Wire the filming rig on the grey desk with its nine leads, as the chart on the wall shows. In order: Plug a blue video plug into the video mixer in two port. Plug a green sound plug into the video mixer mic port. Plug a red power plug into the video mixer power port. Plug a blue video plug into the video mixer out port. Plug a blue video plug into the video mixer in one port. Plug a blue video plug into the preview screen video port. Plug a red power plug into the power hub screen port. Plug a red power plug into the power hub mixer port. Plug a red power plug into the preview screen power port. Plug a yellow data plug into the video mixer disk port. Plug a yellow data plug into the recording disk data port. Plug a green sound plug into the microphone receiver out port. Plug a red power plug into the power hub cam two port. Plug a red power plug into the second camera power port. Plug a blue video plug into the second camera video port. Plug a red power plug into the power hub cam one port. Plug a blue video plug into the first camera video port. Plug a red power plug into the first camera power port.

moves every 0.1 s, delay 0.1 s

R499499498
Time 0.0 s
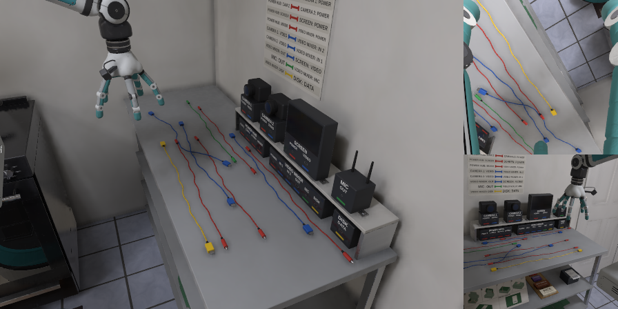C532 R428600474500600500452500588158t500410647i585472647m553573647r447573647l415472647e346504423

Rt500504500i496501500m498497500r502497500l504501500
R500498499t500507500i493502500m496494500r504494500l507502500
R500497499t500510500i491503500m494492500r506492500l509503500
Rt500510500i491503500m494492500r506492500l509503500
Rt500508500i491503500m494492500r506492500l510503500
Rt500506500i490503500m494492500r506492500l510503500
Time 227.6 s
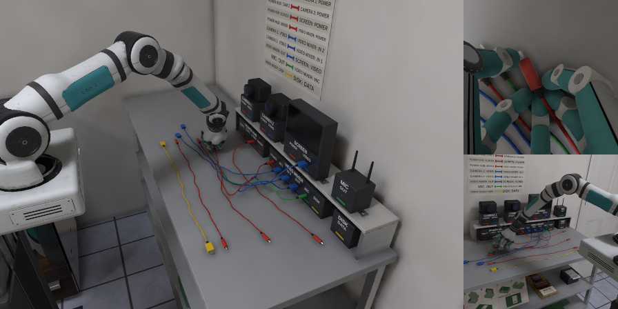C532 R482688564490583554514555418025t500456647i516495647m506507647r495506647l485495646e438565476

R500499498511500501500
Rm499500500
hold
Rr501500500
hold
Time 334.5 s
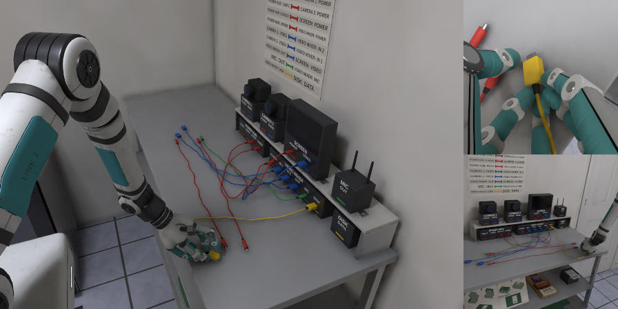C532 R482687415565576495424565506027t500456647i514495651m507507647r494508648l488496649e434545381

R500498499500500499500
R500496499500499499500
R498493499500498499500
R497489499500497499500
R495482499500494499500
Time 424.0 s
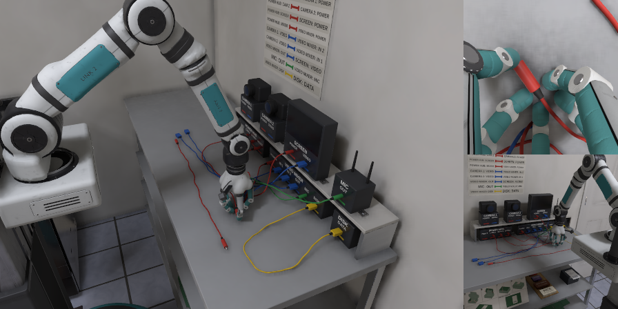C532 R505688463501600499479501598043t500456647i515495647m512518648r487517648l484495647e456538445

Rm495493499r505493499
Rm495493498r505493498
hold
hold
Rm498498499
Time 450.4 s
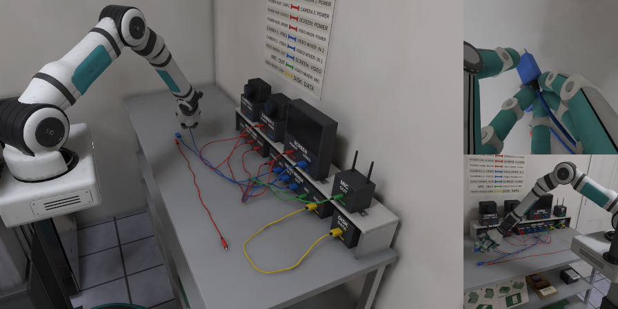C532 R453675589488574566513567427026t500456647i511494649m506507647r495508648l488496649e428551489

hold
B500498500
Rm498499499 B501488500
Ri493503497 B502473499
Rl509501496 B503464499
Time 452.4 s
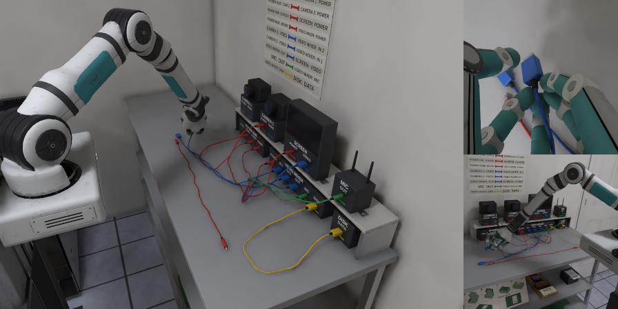C532 R460674575488574566513567427028t500456647i512496649m507508648r494509648l488497649e435551475

hold
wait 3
Ri488504493m505507501r495507501l511503493
Ri487504492
Rm505507500r495507500
Ri487501493m504506500r495506500l511501494
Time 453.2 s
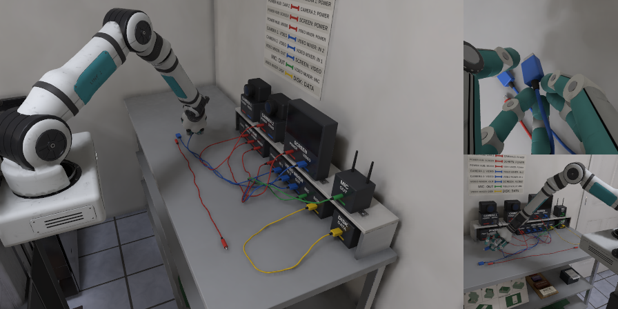C532 R460674575488574566513567427035t500456647i512498648m509513649r491513649l488498648e435551475

Ri488500494m502503499r498503499l512500494
Rm500501498r500500498
hold
hold
hold
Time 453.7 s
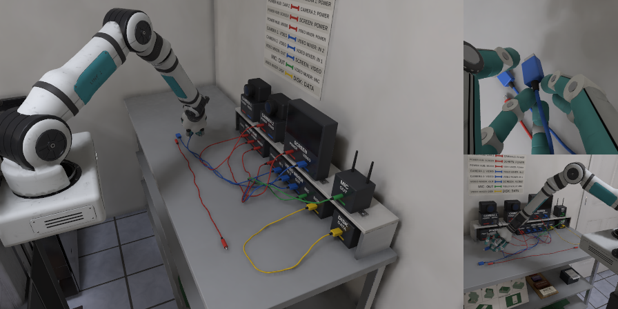C532 R460674575488574566513567427040t500456647i512498648m512517647r488516647l488498648e435551475

Ri488501493l512501493
Ri487501493l513501493
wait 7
Rm495493500r505493500
hold
Rm495493499r505493499
Rm496494499r504495499
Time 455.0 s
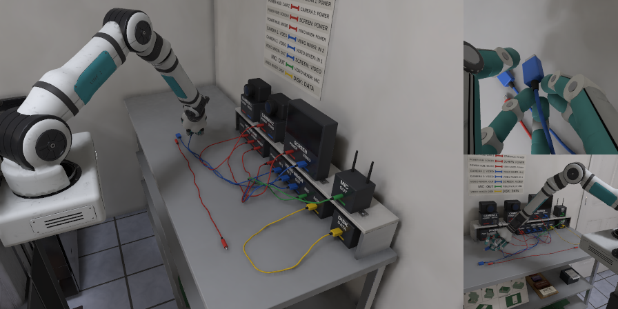C532 R460674575488574566513567427032t500456647i512498648m508512647r492511647l488498648e435551475

Rm497495500l513502493
hold
hold
hold
hold
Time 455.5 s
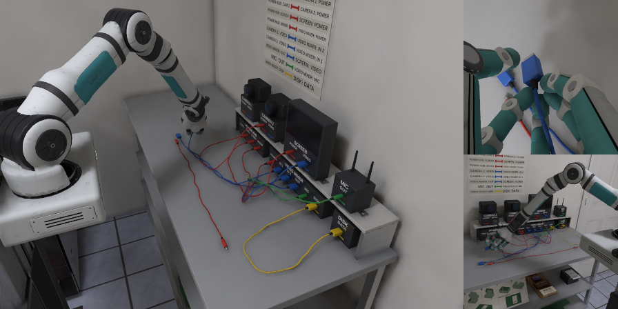C532 R460674575488574566513567427029t500456647i512497648m506509648r493509648l488497648e435551475

hold
R499498500 B500498500
R499498502 B499497500
R499499504 B498495500
R499499506 B498493500
R499498507 B498492500
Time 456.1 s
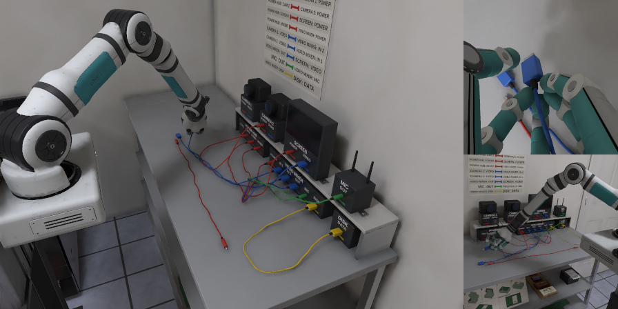C532 R460674576488574566513567427029t500456647i512497648m506509648r493509648l488497648e435552474

R499498508 B497491500
R498499509 B497489500
R498499510 B497487500
R499498512 B496487500
R499498513 B496486500
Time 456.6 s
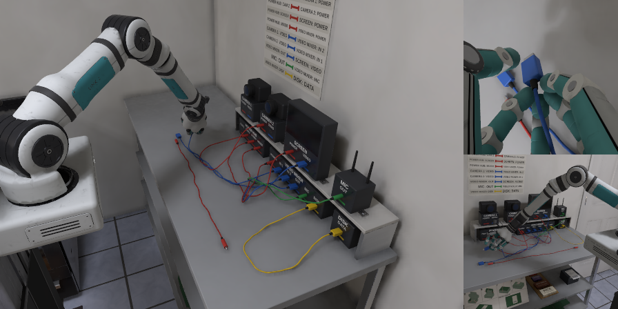C532 R460674575488574566513567427029t500456647i512497648m506509648r493509648l488497648e435555470

R497499514 B496485500
R498499514 B495485500
R499498514 B495485500
R498498514 B496485500
R498498514 B496485500
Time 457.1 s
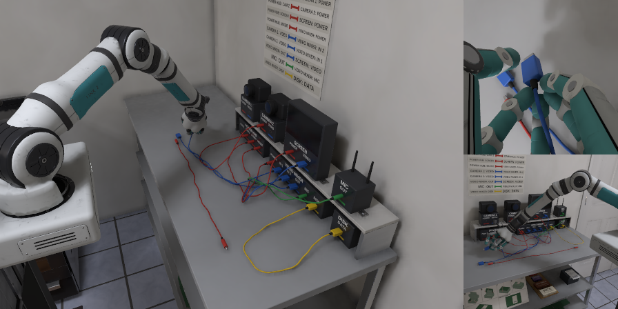C532 R460674575488574566513567427029t500456647i512497648m506509648r493509648l488497648e435560465

R499499513 B496485500
R498498513 B496485500
R498498513 B496486500
R498499512 B496487500
R499498511 B496488500
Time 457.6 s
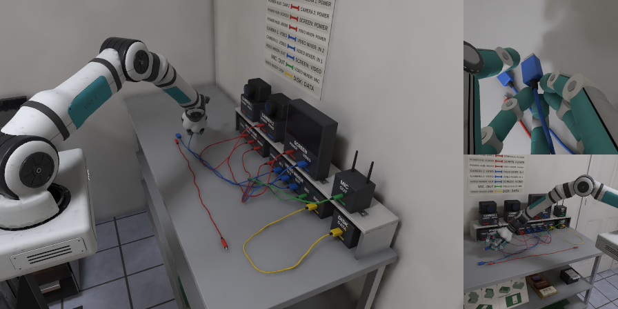C532 R460674575488574566513567427029t500456647i512497648m506509648r493509648l488497648e435566459

R499498509 B497489500
R498498508 B497491500
R498499506 B498492500
R499499505 B498493499
R500498503 B498495500
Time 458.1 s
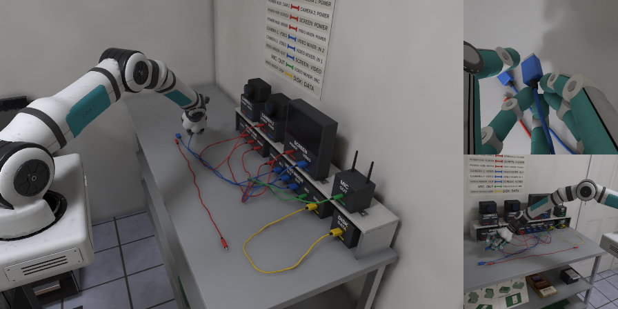C532 R460674575488574566513567427029t500456647i512497648m506509648r493509648l488497648e434571455

R499498501 B499497500
hold
R500499499
hold
hold
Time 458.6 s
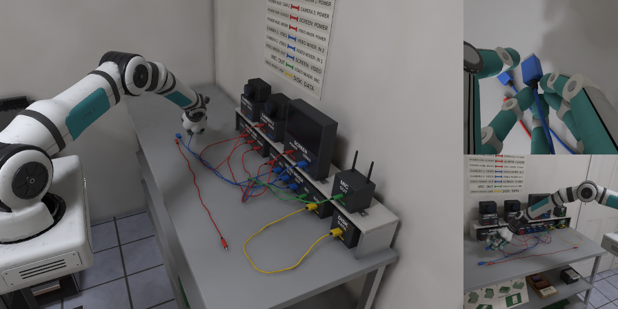C532 R461674575488574566513567427029t500456647i512497648m506509648r493509648l488497648e434572454

R503490479497507500500
R508482461495513500500
R510477454495515500500
R511480454495516500500
R512481455496517499500
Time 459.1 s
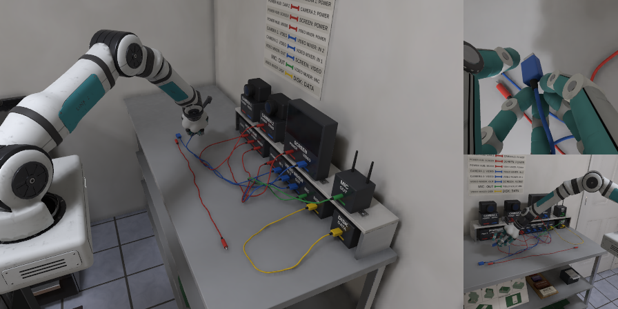C532 R465669562498577563501563423029t500456647i512496648m506509648r493509648l488497648e433556449

R513482455497517498500
R515483456498517497500
R516484457499517496500
R517485459500517496500
R518487461501517495500
